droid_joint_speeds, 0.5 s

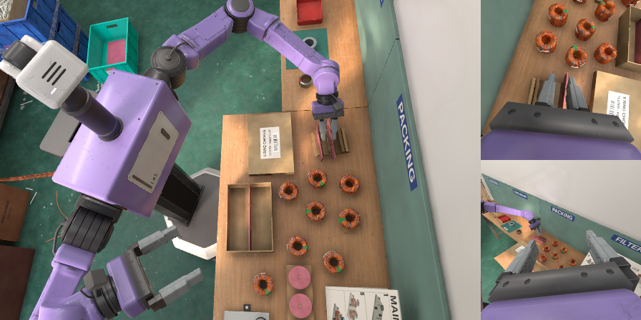R joints 146 97 83 133 111 65 -39, 377 -206 581, 58 76 -29, 81 -51 29, 94. L joints 69 72 93 92 104 58 -79, 546 303 130, 26 -59 -77, -91 -41 0, 25. Torso joints 812. Base. Camera 582 -177 1165, -26 27 -92, 92 35 -16

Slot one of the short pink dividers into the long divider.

[0.00, 0.00, 0.00, 0.00, 0.00, 0.00, 0.00, 0.00, -0.06, -0.04, -0.01, -0.16, 0.10, 0.01, -0.19, 0.73, 0.000, 0.000, 0.000, 0.000]
